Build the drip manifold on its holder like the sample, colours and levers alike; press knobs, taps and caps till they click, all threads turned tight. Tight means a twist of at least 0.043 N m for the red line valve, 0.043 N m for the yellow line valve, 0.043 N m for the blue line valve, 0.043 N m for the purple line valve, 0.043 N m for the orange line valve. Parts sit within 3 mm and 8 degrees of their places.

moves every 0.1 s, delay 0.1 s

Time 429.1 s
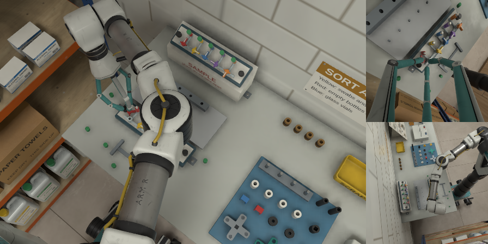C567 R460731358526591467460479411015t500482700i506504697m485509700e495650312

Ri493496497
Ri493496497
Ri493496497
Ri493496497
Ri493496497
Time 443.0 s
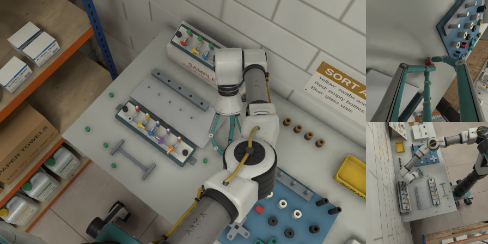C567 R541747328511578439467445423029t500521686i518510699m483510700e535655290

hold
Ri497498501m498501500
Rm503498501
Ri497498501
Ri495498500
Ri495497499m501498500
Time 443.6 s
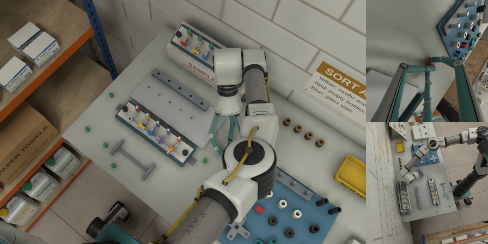C567 R541747328511578439467445423025t500522686i515508700m485510700e535655290

Ri495497499m500498500
Ri494496499
R499499500i494496498
Ri494496498
Ri493495497m501498500
hold
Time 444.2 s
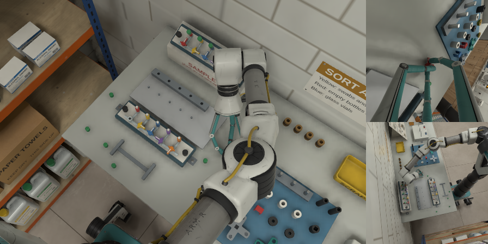C567 R541747328512578439467445423022t500522686i510506700m485510701e535655290

Ri494495498
Ri495495498
hold
Ri497496500m505496499
Ri498497501m505495499
Rm505494498
Ri496497500m506493498
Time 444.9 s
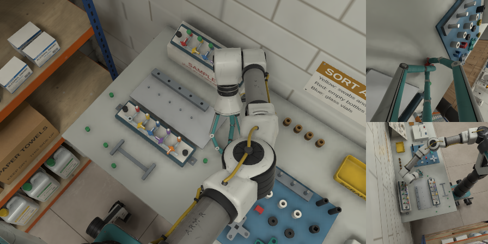C567 R541747328512578439467445423021t500522686i511506701m486508701e535655290

Ri494497499
Ri493497498m506494498
hold
hold
Ri494497498m505496498
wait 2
R499483499
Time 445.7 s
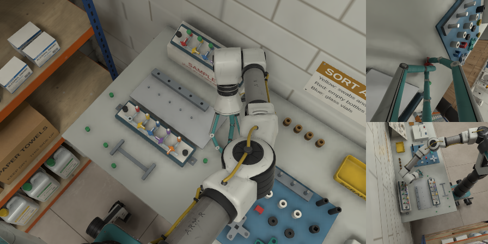C567 R541747328512578439467445423020t500522686i511506701m487507700e535655290

R497466500501500500500
R490447501505501499500
R478441503509501497500e521454485
R459452508518501494500e521452483
R441468511525501491500e517458484
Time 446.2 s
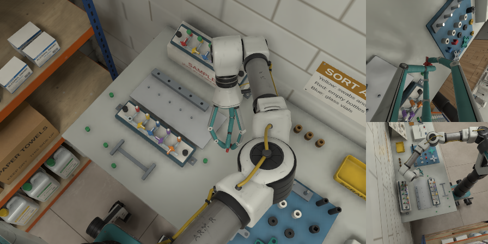C567 R534729331515585450464458417018t500522686i510503701m487504700e542641285

R429482513531502490500
R424488514533502490500m505498498
R422491514535502491500
R422492514535502492500
R422493514535502492500
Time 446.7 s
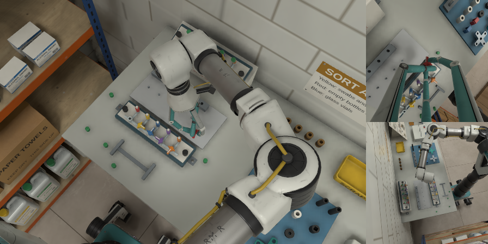C567 R507726338527596490460501408018t500522686i510503701m487503700e544630283

R422494515535502493500
R423496515535502493500
R425498515535502494500
R429503514534502494500
R434510513531501495500e440512543
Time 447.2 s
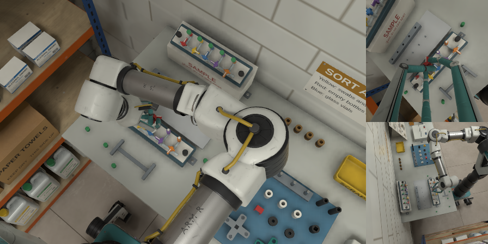C567 R477724347537586535460549422018t500522686i510503701m487503699e529628297

R447517511525501496500e446520536
R461522508519500497500e457523526
R477517504
hold
R496502500502500500500
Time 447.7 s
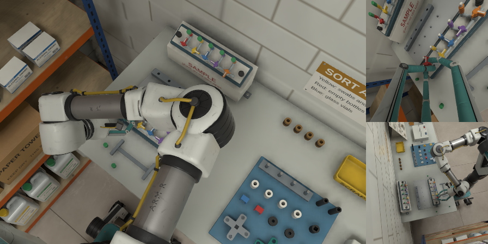C567 R462730352540573555462568437018t500522686i510503701m487503699e512635307

hold
hold
hold
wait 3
R498504499496499496500
R497509499492499492500
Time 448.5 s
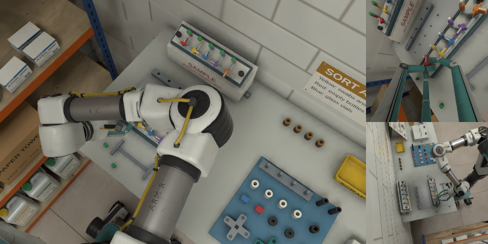C567 R462731352541573555464568436018t500522686i510503701m487503699e511635307

R497510499492499492500
R497507499
R499503500
R500501501
R500500502
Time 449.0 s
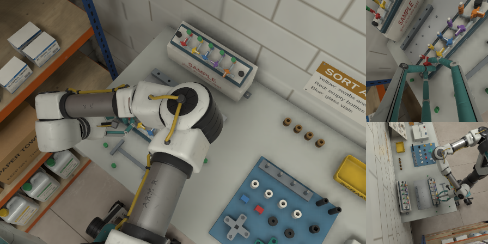C567 R462733351545574551468566432018t500522686i510503701m487503699e507637309

R500500502
R498501499505500497500
R496503496509500494500
R494506493513500491500
R495507493514500490500
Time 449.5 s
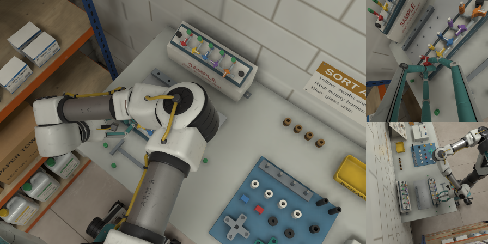C567 R462734351548567556472573437018t500522686i510503701m487503699e503639311

R495506495511500493500
R497505498
R498503499
hold
hold
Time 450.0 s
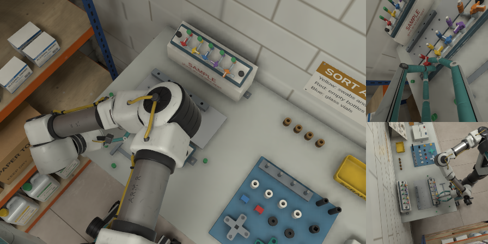C567 R462736351552559562476580445018t500522686i510503701m487503699e497642312

hold
hold
hold
hold
Ri503502499m497502499
hold
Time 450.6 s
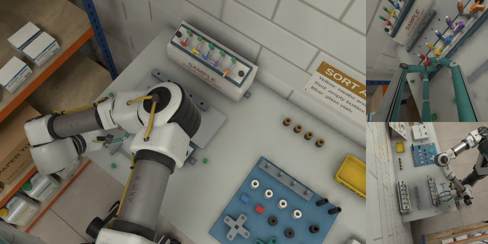C567 R462736351552559562476580445019t500522686i511503701m486503699e497642312

hold
Ri504503500m496503500
Ri503503500m496505501
Ri503504500m497505501
Ri503503500m499504501
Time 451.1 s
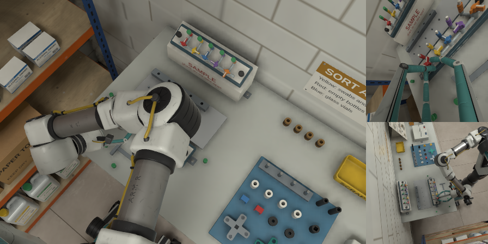C567 R462736351552559562476580445028t500522686i516508700m481509699e497642312

Ri503503500
hold
hold
R499487500
R499478500
R499478500
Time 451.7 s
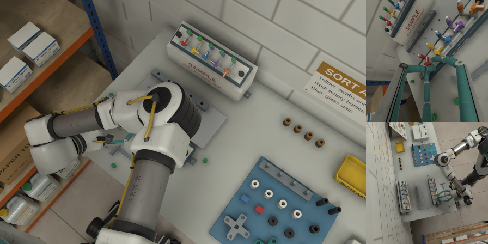C567 R462734351552559562476580445031t500522686i519511700m481511700e498641312

hold
hold
hold
hold
R500496501489498506500t500468513i495497500m506497500e522487493
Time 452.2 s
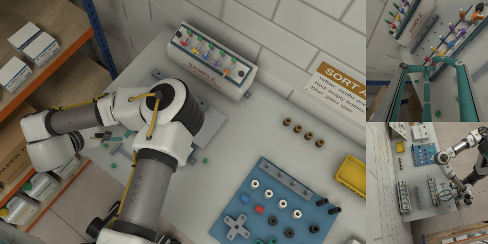C567 R462730351552559562476580445031t500522686i519511700m481511700e498639312

R502494503477496513500t500459514i498499500m502499500e544479484
R504491505469494519500
R504492506466492522500
R504492507466491524500
R504493508467491525500
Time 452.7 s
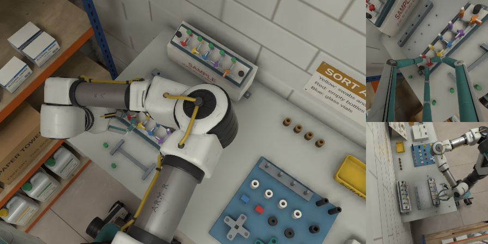C567 R462730351532588535467545417026t500481699i517510700m483510700e519632304

R504495509468491526500
R504499509470491526500
R502508506479493519500
R500516503489496511500
R498515500
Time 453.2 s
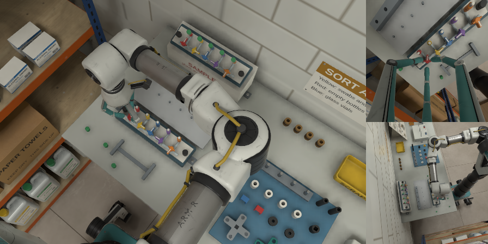C567 R462733351501600501470501405026t500481699i517510700m483510700e529641297

hold
R499503500500500500500
hold
hold
hold
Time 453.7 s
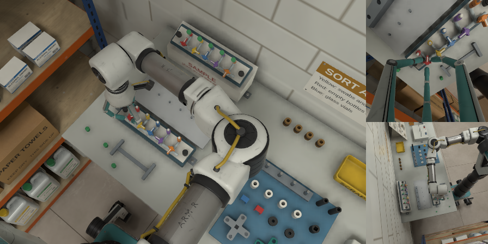C567 R462735351500600500470500405026t500481699i517510700m483510700e529643297

R498499499
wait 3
R499501499t500503500i497498500m503499500
R499502499t500508500i495497500m508496500
R499502499499500501500t500506500i495497500m505497500
Rt500505500i495497500m505497500
Ri496498499m503498499
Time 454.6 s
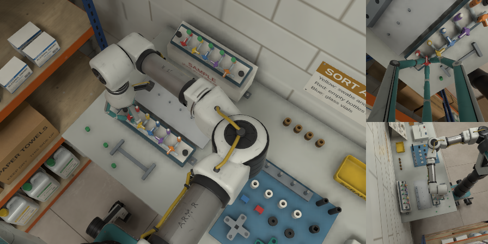C567 R462736351500600499470499405014t500487700i512506700m489507700e529644296

Rt500506497i491495496m509495496
Rt500510496i487493494m514492494
Rt500511496i487494495m515491494
R499499500m514491494
Ri488496496
R499499500500489499500t500509497m514490494
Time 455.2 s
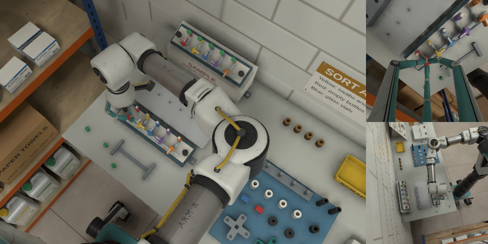C567 R462736351499600499470499405009t500490698i509504699m490506699e529644296

R499499500501469499500
R498499500501451500500
R498499499500440500500
R498499499500447500500t500511496i486495494m516488492
R499499500500466500500t500512496i484494494m518487492
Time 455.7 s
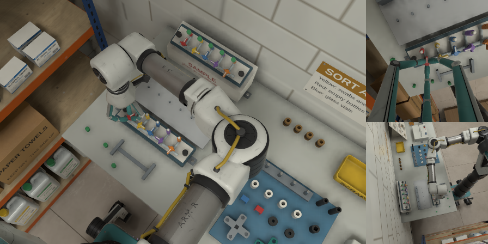C567 R462736351500600500530500405009t500490698i509505699m490506699e529643297

R499499500500484500500t500514495i482493493m520486491
Rt500511496i485495494m517488492
Rt500509497i489497496m514490494
hold
hold
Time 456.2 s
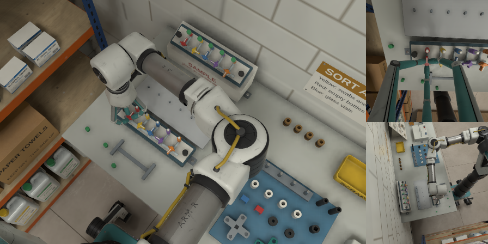C567 R462736351500600500543500410009t500490698i509505698m490506699e529643297

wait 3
Rt500515494i481493492m522485489
R498500499t499519492i475489489m527482485
R498503499500501500500t499520492m528481485
R498507499500502500500i474489488m529481484
R499510499500503500500t499520492
R499512499t499523490i470486485m533479481
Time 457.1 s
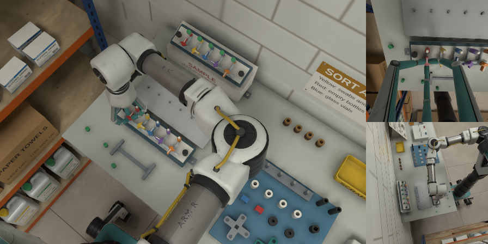C567 R462736351500600500542500409007t500491698i508505698m490505698e529644297

R499512499500502499500t499526488i466484482m537477478
Rt500530486i462479478m540478477
hold
Rt500529487m539478478
hold
